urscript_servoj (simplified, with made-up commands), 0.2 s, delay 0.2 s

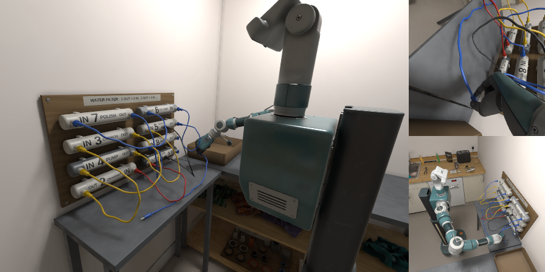R joints 97 70 -115 87 114 -35 -96, 610 -371 97, 57 -27 -78, 14 96 -23, 1, tips 15 36 125, 16 59 126, 7 45 63, -10 43 56, -22 42 51. Torso joints 691. Base. Camera -58 472 505, 58 -77 -27, -79 -62 5
servoj([1.6941, 1.2168, -2.0014, 1.5103, 1.9970, -0.6039, -1.6720])
rq_move(252)
set_thumb([0.015, 0.036, 0.125])
set_index([0.016, 0.059, 0.126])
set_middle([0.007, 0.045, 0.063])
set_ring([-0.010, 0.043, 0.056])
set_little([-0.022, 0.042, 0.051])
set_torso([0.691])
set_base([0.000, 0.000, 0.0000])

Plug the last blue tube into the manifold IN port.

servoj([1.6144, 1.0340, -1.9116, 1.3182, 2.1585, -0.7297, -2.0252])
rq_move(255)
set_thumb([0.016, 0.049, 0.120])
set_index([0.018, 0.045, 0.121])
set_little([-0.021, 0.041, 0.052])
set_torso([0.693])
